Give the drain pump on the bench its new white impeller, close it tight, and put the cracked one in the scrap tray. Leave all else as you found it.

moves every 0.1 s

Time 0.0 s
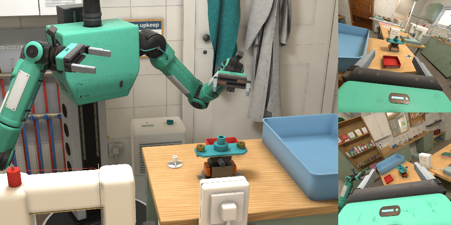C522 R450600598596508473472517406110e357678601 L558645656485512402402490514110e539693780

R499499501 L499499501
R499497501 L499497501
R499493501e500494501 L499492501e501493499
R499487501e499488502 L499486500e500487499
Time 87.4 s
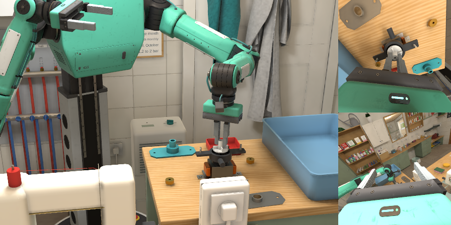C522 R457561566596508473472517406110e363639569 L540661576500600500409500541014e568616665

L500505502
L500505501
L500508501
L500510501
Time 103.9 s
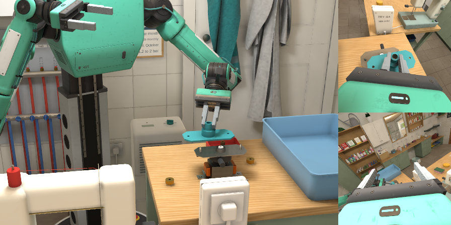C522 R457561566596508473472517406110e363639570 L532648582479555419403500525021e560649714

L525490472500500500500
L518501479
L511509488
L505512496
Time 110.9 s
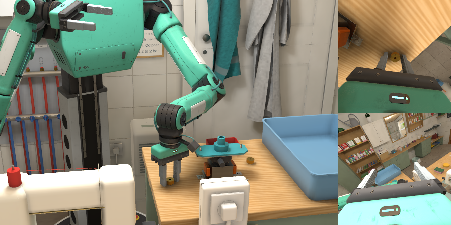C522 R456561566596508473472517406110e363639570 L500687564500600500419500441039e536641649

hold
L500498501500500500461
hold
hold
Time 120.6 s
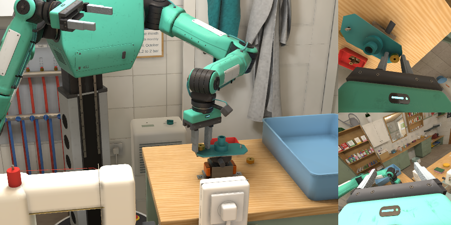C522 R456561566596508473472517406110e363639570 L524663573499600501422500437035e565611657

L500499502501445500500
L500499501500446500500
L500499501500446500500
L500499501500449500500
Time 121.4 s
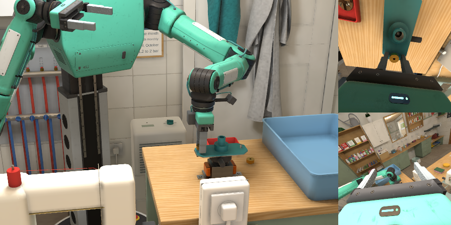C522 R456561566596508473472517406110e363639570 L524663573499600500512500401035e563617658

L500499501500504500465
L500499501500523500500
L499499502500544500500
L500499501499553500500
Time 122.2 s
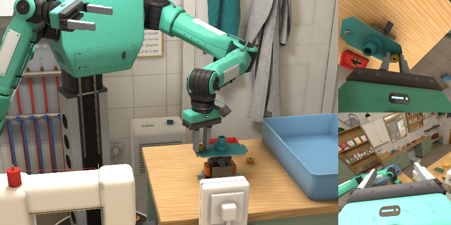C522 R456561566596508473472517406110e363639570 L524663573500600501409500460025e565610656

L500499502499556500500
L500499502499556500500
L501499502499555500500
L501499502499554500500
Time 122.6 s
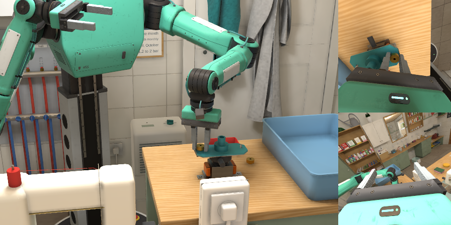C522 R456561566596508473472517406110e363639570 L524663573500600501409500541025e565606656

L501499502499555500500
L502499502499555500500
L502499502499555499500
L502499501499555499500
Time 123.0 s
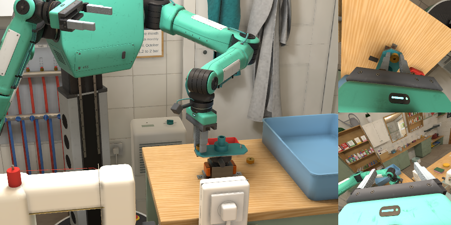C522 R456561566596508473472517406110e363639570 L524663573500600501459499591025e566603656

L502499501499555499500
L502499501499556499500
L502499500499556499500
L502499500499555500500
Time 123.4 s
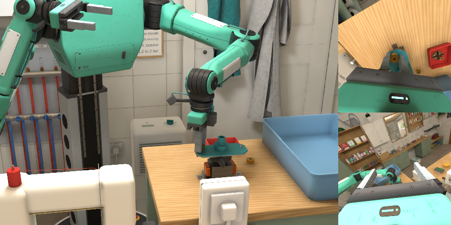C522 R456561566596508473472517406110e363639570 L524663573501600501550499587025e567600655

L502499500498555500500
L502499500498555500500
L502499499498555500500
L501499499499555500500
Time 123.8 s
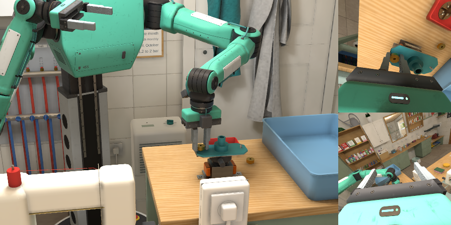C522 R456561566596508473472517406110e363639570 L524663573500600500598500522025e567598655

L501500499499551500500
L501499499499532500500
L501499499499512500500
hold
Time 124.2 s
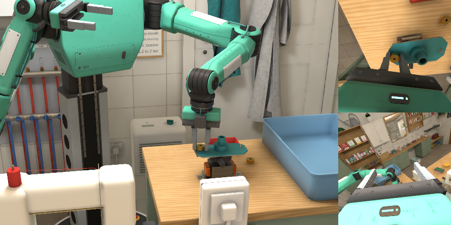C522 R456561566596508473472517406110e363639570 L524663573500600500598500482025e568596655

hold
L500499501500500500500
hold
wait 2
L500499501500500500500
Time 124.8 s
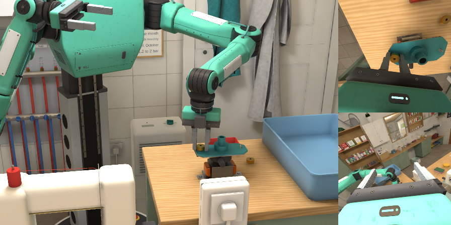C522 R456561566596508473472517406110e363639570 L524663573500600500598500481025e568596655

hold
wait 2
L500499501499496500510
L500499500499476500500
L500499499499455501500
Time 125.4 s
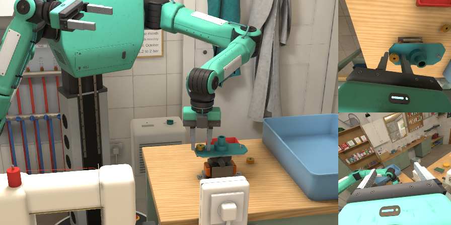C522 R457561566596508473472517406110e363639570 L524663573500600499600500506035e568597655

L500500500500447501500
L501500501501446500500
L500499502500446500500
L499499502500446500500
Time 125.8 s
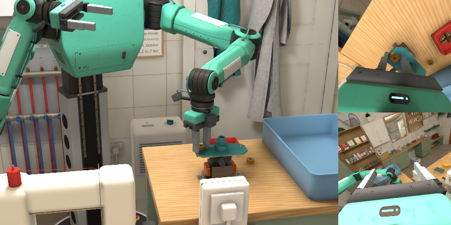C522 R456561566596508473472517406110e363639570 L524663573501600499564500577035e567599656

L500499502500446500500
L500499501500446500500
L500499501500446501500
L500499501500445501500
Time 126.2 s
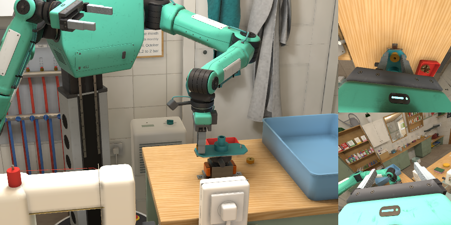C522 R456561566596508473472517406110e363639570 L524663573500600500488500599035e567602656

L500499502500445500500
L499500502500446500500
L499500501500446500500
L500499501500445500500
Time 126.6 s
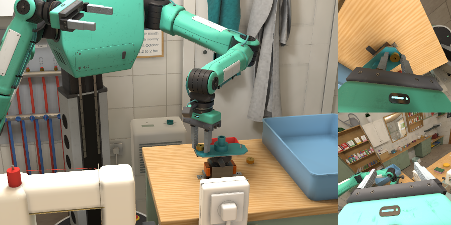C522 R456561566596508473472517406110e363639570 L524663573501600500419500558035e566605656

L500499502500445501500
L500499502500447501500
L500499501501446500500
L499499501501446500500
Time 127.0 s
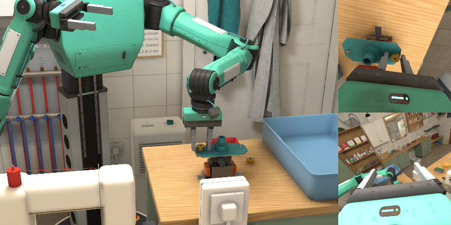C522 R457561566596508473472517406110e363639570 L524663573500600501402500480035e565608657

L499499501500445500500
L500499501500447500500
L500500502500446500500
L500499502500445500500
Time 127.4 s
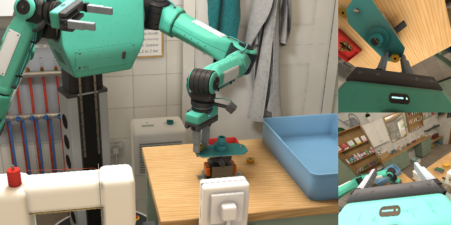C522 R456561566596508473472517406110e363639570 L524663573499600501439500421035e564612657

L500499501500446500500
L500499501500446501500
L500499501500446500500
L500500501501445500500
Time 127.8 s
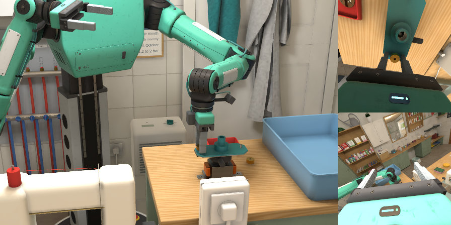C522 R457561566596508473472517406110e363639570 L524663573500600500526500404035e563617658

L500499501501446501500
L500499501500450501500e492515500
L500499501500468500500
hold
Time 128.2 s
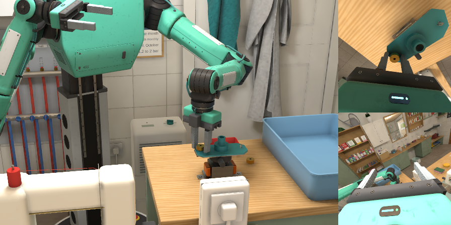C522 R456561566596508473472517406110e363639570 L524663573499600500575500434035e560622658

L500499501
hold
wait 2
L500499502500523500464
L500499502499546500500
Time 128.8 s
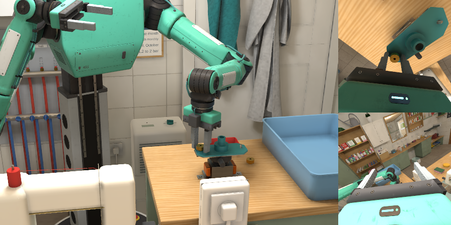C522 R456561566596508473472517406110e363639570 L524663573499600500566500425027e561621658

L500499501499555500500
L500499501499555499500
L500499502499555499500
L499499502499555499500
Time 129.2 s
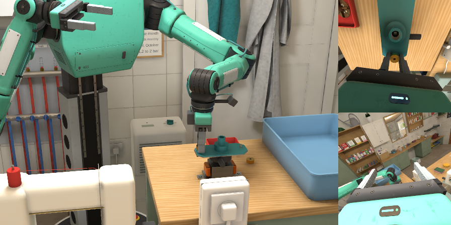C522 R456561566596508473472517406110e363639570 L524663573499600500499500400025e563616658

L499499502499555500500
L499499502500556500500
L500499502500556500500
L500499503499556500500
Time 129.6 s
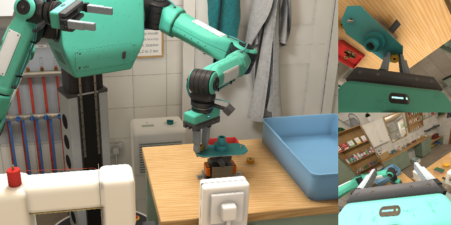C522 R457561566596508473472517406110e363639570 L524663573499600501426500433025e564611657

L500499503499555500500
L500499503500555500500
L500499503500555499500
L500499503500556499500
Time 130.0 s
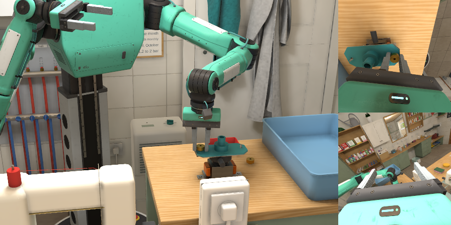C522 R456561566596508473472517406110e363639570 L524663573500600501402500520025e566607656

L500499503500555500500
L500499503500556500500
L501499502500556500500
L501499502499556499500
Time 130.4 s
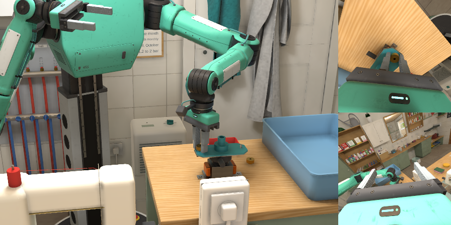C522 R456561566596508473472517406110e363639570 L524664573500600501450500586025e566604656

L501499502499555499500
L501499502500555500500
L501499502500555500500
L501499502499556499500
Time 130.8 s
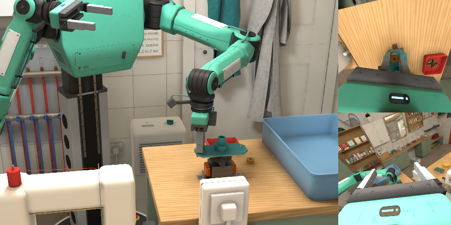C522 R456561566596508473472517406110e363639570 L524664573500600500530500595025e567601656

L501499502499555499500
L500499502500555500500
L500499501500556500500
L500499501499555500500
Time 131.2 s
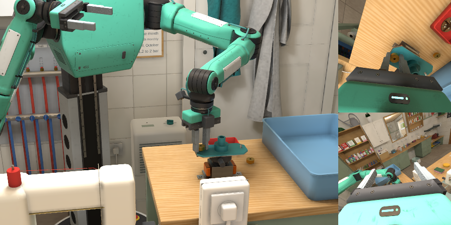C522 R456561566596508473472517406110e363639570 L524664573500600500591500542025e567598655

L500499501499556500500
L500499501500551500500
L500499501500532499500
hold
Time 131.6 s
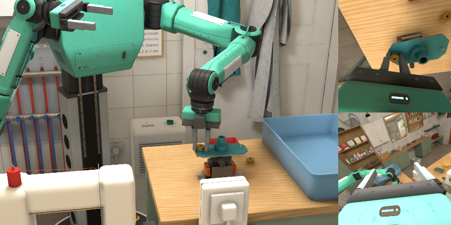C522 R456561566596508473472517406110e363639570 L524664573500600500597500474025e568596655

hold
hold
L500499501500477500510
L500499501500454501500
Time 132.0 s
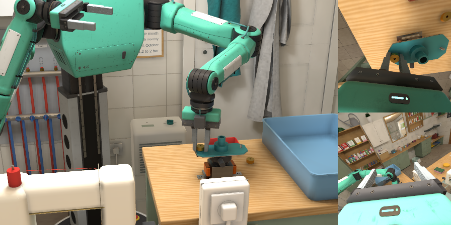C522 R457561566596508473472517406110e363639570 L524664573500600500599500487030e568597655

L500499501500446501500
L500500502500446500500
L500500502500446500500
L500499501500445500500
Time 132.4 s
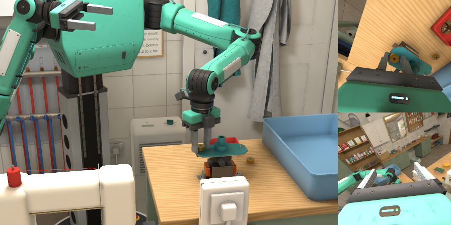C522 R457561566596508473472517406110e363639570 L524664573500600499584500555034e567599656

L500499501500445500500
L500499502500446500500
L500499502500445501500
L500499501500445501500
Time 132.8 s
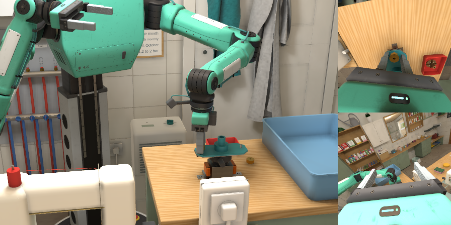C522 R456561566596508473472517406110e363639570 L524664573501600500507500600034e567602656

L500499501500445500500
L499499501500446500500
L499499501500445500500
L500499501500446501500
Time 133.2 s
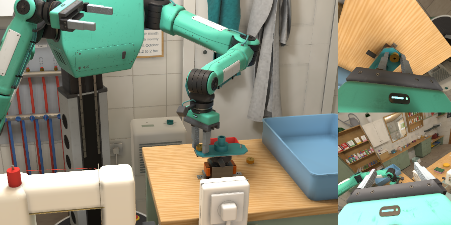C522 R456561566596508473472517406110e363639570 L524664573501600500431500572034e566605656

L500500502500446501500
L500500502501445500500
L500499501501445500500
L500499501500446500500
